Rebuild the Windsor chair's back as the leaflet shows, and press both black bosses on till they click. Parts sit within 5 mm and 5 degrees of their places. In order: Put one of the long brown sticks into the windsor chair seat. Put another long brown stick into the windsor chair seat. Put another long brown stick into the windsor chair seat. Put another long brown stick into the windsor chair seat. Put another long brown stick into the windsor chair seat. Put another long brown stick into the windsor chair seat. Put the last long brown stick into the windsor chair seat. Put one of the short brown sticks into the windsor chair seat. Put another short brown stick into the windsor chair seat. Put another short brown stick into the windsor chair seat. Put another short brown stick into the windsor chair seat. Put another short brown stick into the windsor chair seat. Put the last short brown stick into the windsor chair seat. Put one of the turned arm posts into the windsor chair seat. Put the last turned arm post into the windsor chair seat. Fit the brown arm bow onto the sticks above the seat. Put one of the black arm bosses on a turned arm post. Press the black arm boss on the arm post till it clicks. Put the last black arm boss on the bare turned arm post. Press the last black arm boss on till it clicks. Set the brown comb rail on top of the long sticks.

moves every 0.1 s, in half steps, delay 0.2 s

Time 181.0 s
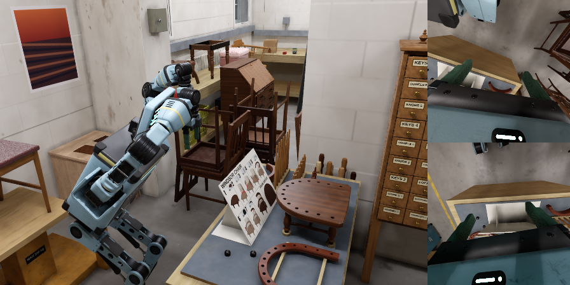C522 R472649604500600500527500596110e430631551 L459637695500600500528500596110e407621737

hold
R500496500 L500496500
R497486501e495484502 L497486501e497486501
R497472501e492468503 L497472501e495472502
R497460501e490458504 L497460501e497462501
R500452500e492456509 L498452499e499458497
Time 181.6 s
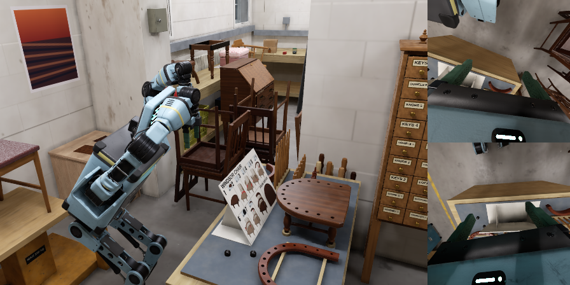C522 R472646604500600500527500596110e429628552 L459634695500600500528500596110e406618737

R500446500e490454513 L500448500e500456496
R500450500499500497500e491456511 L500450500501500498500e497456497
R500456500e492458508 L500456500e496458498
R500458500500500500500e493458506 L500460500e496460498
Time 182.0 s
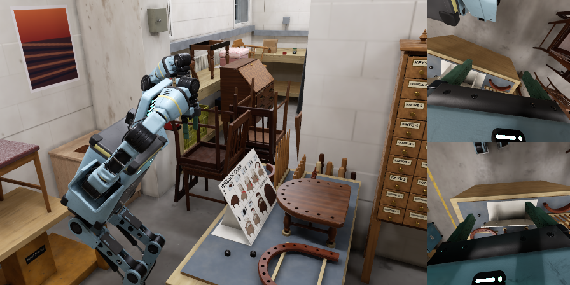C522 R472636604500600500527500596110e428620554 L459624695500600500528500596110e406611736

R500458500e493458506 L500460500e498460499
R500460500e493458506 L500460500e498460499
R500462500e494460504 L500460500e498460499
R500460500e493460506 L500458500e498460499
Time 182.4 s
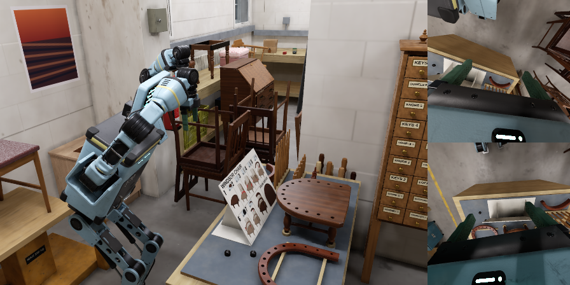C522 R472626604500600500527500596110e426611555 L459615695500600500528500596110e406601736

R500460500e493460506 L500460500e499460502
R500458500e493460506 L500460500e501460503
R503460499e496460505 L502460501e503460503
R503470499e496462500 L503468499e504460506
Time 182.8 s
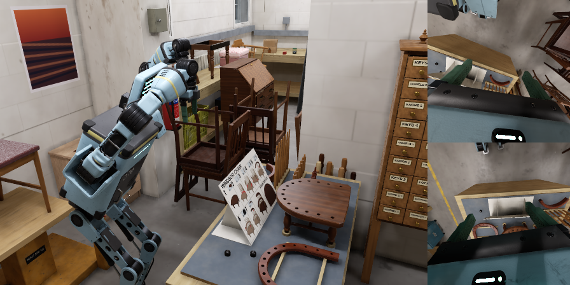C522 R471616604500600500527500596110e424600557 L459604695500600500528500596110e406590736

R503484499e498472495 L505482498499500502500e503468508
R503496499e502488496 L505494498
R503502499e502500501
Re501502503
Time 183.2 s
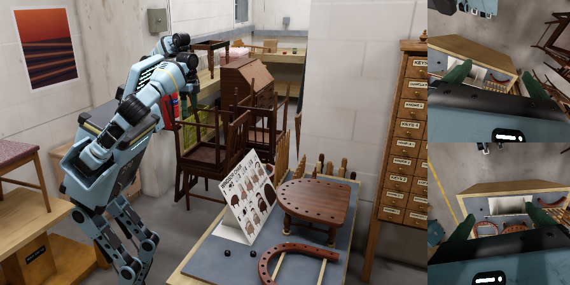C522 R472612604500600500527500596110e424594556 L460600695500600500528500596110e406584737

R497494501500500500500
R498496499 L497498501
R500500496500504500460 L504502500499498497460
R503508482501516503460 L526510500490494487460e509518525
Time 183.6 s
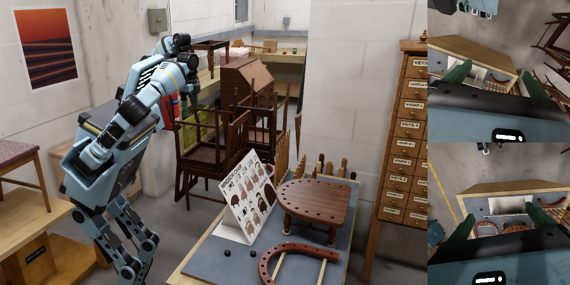C522 R472612604500600500527500596110e424594557 L459600695500600500528500596110e406584737

R506514466503532503460 L549522501478488475460e506534548
R508520449503548503460 L578536505463480460460e498552566
R507522438504558506460 L603540509453474447460
R507524431506562507468 L613534521451468442462
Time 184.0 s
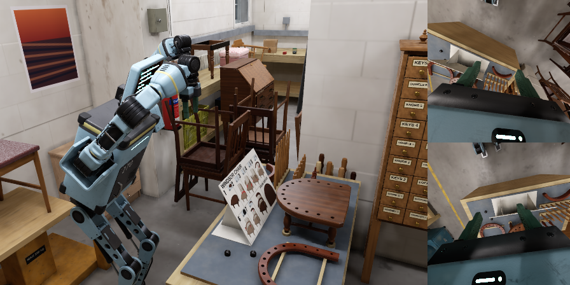C522 R473615596498600501548500588062e423595550 L470605695518597485520511597062e407591746

R509526432508564508500 L614524539449462441500
R510526435512564507500e480512444 L609508570450456444500e496614576
R509524437514560508500e478512445 L603492596452454449500e496612561
R508520440515556506500 L591486604454456455500e499606548
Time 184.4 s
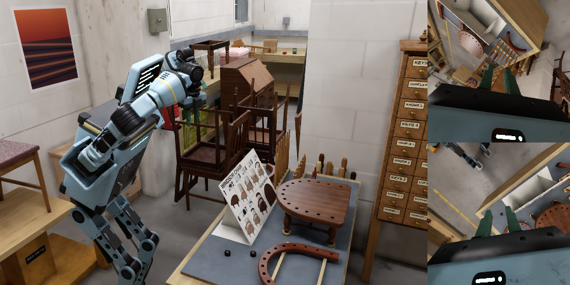C522 R476621582495599509584499555030e420598538 L494610706563570466503541591024e407613764

R510522446516552504500 L580486603457460458500e492590534
R509520452516548503500 L571490593457466462500e483566521
R508516456516544503500 L563496581456472464500
R508514456517542501500 L558502574456476464500
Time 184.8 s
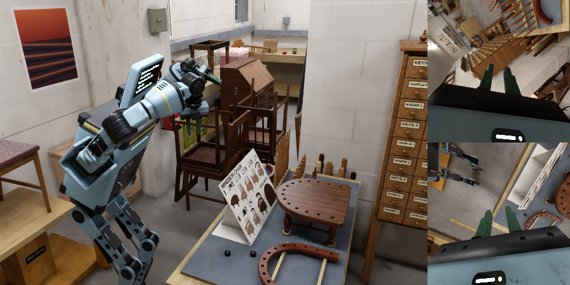C522 R477625571496598521598499522030e417600529 L510608726587539470496566575024e406629771

R511518453522546499500 L554510551449486467500
R515520448526550496500e464542435 L552518522442496469500
R518522442527554492500e460552431 L539522490446506479500
R519520441529554488500e453558430 L528524464455514489500
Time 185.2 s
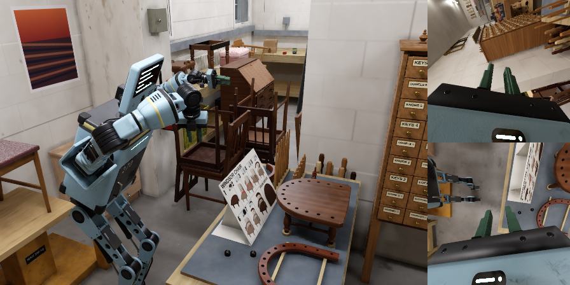C522 R480630560509592538598498481030e409608514 L524610739597500475510591541024e402638773

R516516442530552486500 L524522434450522501500
R518516442529552482500 L523526403441530512500
R520518443526552479500 L518528381437534526500
R519516441526550474500 L510524369435536536500
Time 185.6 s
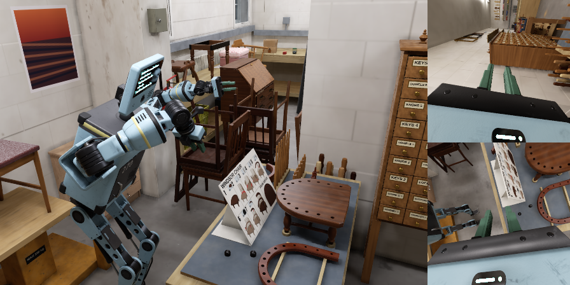C522 R484633548532582548585498447030e401617503 L529615728593488465516599506024e408644773

R518514438525550472500 L499524365437532545500
R518514438525550472500 L490524365442528556500
R515510450522542474500 L478526371448524563500
R510508461515532480500 L468528376452518567500
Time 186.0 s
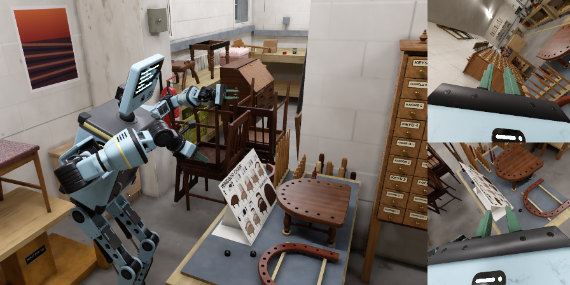C522 R489637534568561542554498416030e382630491 L531622696584494447478586455024e428650770

R506504476509520489500 L457534382456512573500
L445540388464506576500e569492466
Re501508498 L436544404472498577500e564484462
L430548418478490573500e563480459
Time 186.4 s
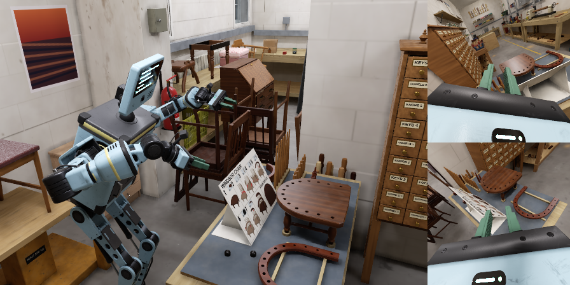C522 R490638528579551534539501408030e376634489 L524628672577513438441549436024e439651766

R501504498500500500500 L437544439485486561500
L451530462492488544500
L471518481496492524500
L490508493
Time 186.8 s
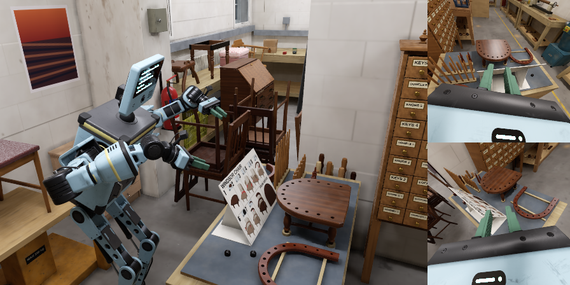C522 R490638528579550534539501408030e377635489 L509638655568541440433503426024e454646756

L498502499501500503500
hold
L502498501500500500500
hold
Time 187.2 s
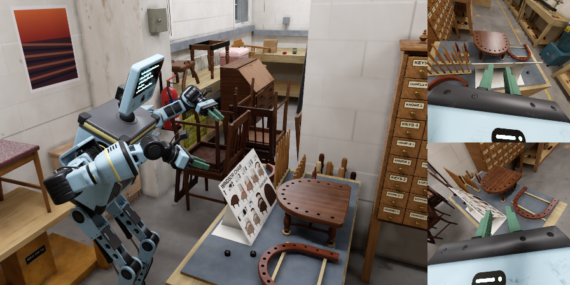C522 R490639528579550534540501408030e377635489 L508639654567544441434500425024e455646755

L500500500
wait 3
B502502499
B508506497
B515512495
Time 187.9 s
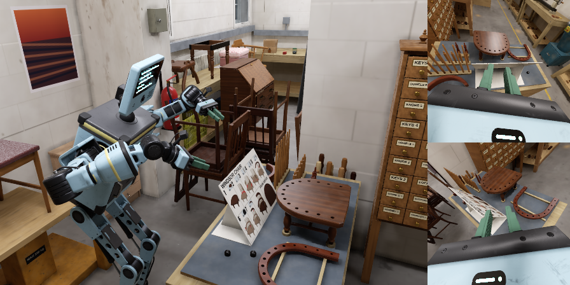C522 R490638528579550534539501408030e377635489 L508639654567544441434500425024e455646755

B523518493
B529523491
B534526488
B539529487
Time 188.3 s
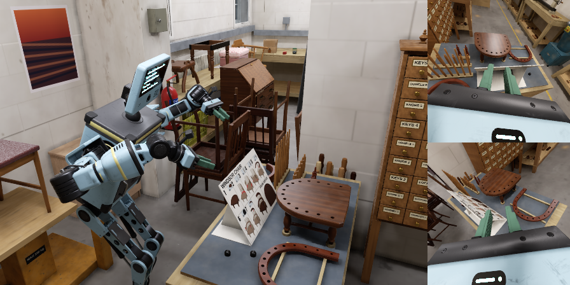C522 R499638530580550533538501407030e385635493 L519639655566544439432500427024e469646757

B543532486
B545534485
B545535484
B545535485
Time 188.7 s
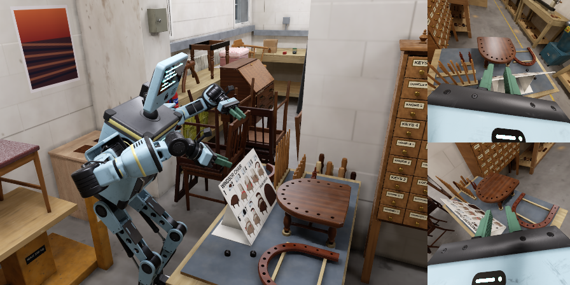C522 R513638532581550530534501406030e396635499 L538639657564544437429500429024e488646760

B544534486
B541532486
B538529487
B533526489
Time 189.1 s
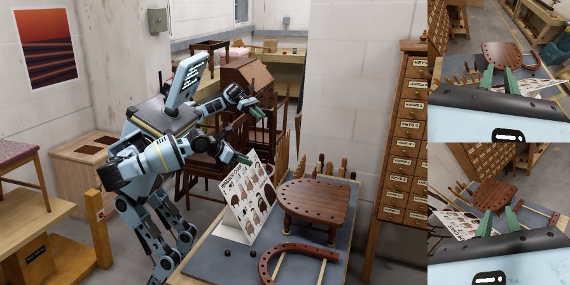C522 R534639535582550525529501404030e417635508 L566639658560544434426500433024e524646764

B527521491
B521516493
B515511495
B507506497
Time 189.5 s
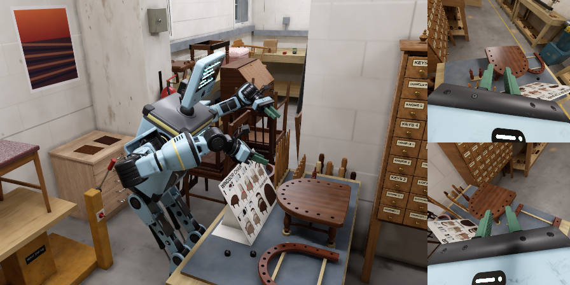C522 R546639536583551523526501404030e428635513 L581639658558544432424500435024e543646765

hold
hold
hold
hold
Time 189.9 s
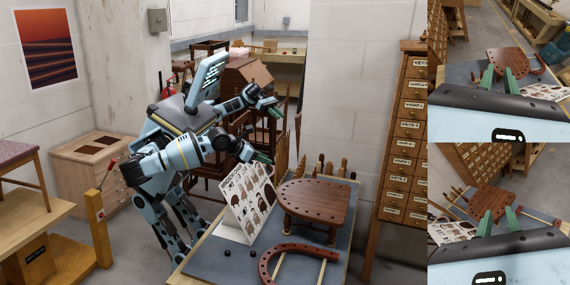C522 R548639536583550523526501403030e430635513 L583639658558544431424500436024e545646765

hold
hold
hold
hold
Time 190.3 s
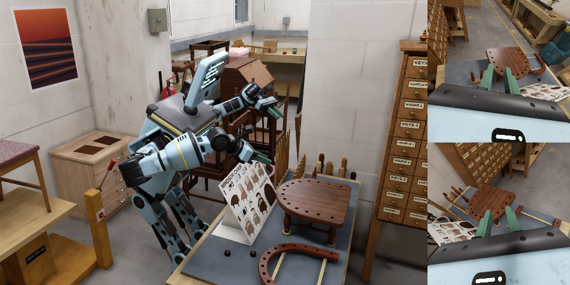C522 R548639536583550523526501403030e429635513 L583639658558544432424500435024e545646765

hold
L497522501503500503500
L493546501505500504500
L488570502508500508500
L485588500511500511500
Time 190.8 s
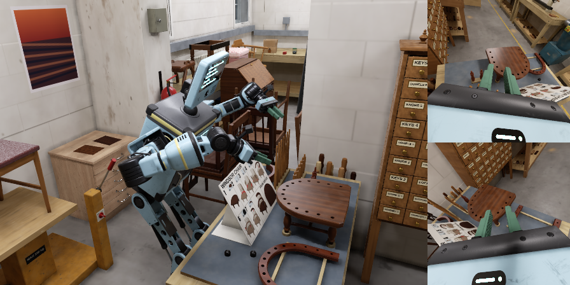C522 R547639536583550523526501403030e429635513 L582642658557546432424500435024e545647766

L485598500512500512500
L485602500513500510500
L484600502511500509500e497518503
L484600502511500511500e497514501
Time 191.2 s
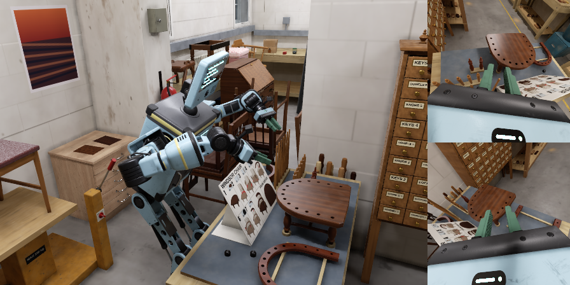C522 R547639536583550523526501403030e429635513 L579662658554555436424500435024e544652767

L489594500509500510500e502520496
L493590495508502508500
L497586492
L500576489
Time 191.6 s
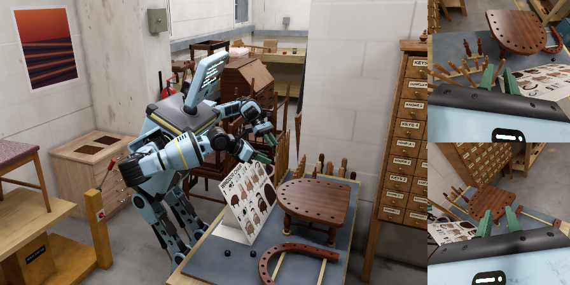C522 R547638536583550523526500403030e429635513 L577680658550563440424499435024e544655767

L502564490
L503548493
L502524496
hold
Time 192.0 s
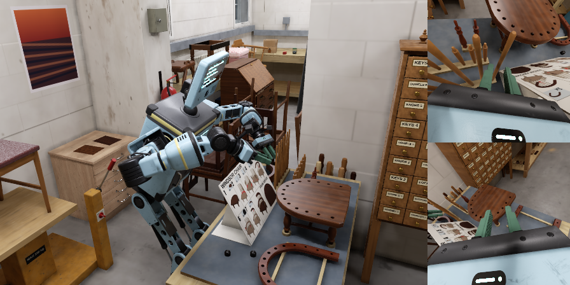C522 R547638536583550523526501403030e429635513 L576699656548565441423499436024e545663765

hold
hold
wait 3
L511514489
L520526478502498501500
